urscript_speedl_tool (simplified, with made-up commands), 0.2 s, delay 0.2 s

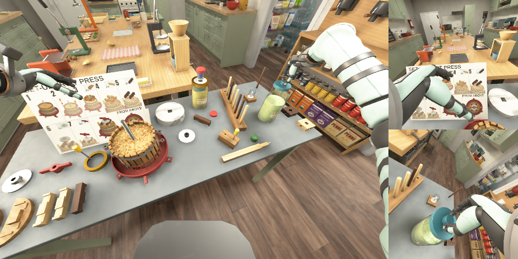R 392 302 519, 0 100 -1, 14 1 99, 10, tips 13 23 104, 14 54 105, 5 37 53. L -354 221 336, 49 77 41, 65 0 -76, 81, tips 13 10 103, 18 -89 104, 3 -89 105. Base. Head 0 42. Camera 540, 0 77 63, 100 0 0

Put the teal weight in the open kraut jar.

right: speedl(in_tool([-0.007, 0.007, 0.045, 0.00, 0.00, 0.00]), a=5)
right: rq_move(255)
right: set_thumb([0.000, 0.000, 0.000])
right: set_index([0.000, 0.000, 0.000])
right: set_middle([0.000, 0.000, 0.000])
left: speedl(in_tool([0.000, 0.000, 0.000, 0.00, 0.00, 0.00]), a=5)
left: rq_move(0)
left: set_thumb([0.000, 0.000, 0.000])
left: set_index([0.000, 0.000, 0.000])
left: set_middle([0.000, 0.000, 0.000])
set_base([0.000, 0.000, 0.00])
set_head([0.00, 0.00])
